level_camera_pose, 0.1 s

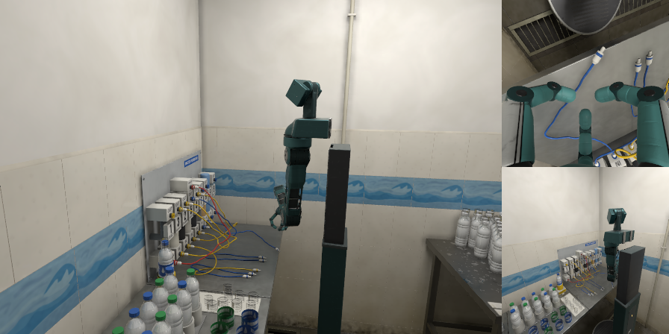R 173 745 1781, -26 94 -20, -81 -33 -48, 30, tips 0 -24 136, 20 12 136, -20 11 136. Base. Camera 849, 0 20 98, 100 -1 0
R543686695474594480419467452030t500500500i500500500m500500500 B500500500

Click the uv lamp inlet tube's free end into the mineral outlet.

R543696687473593474414465464030
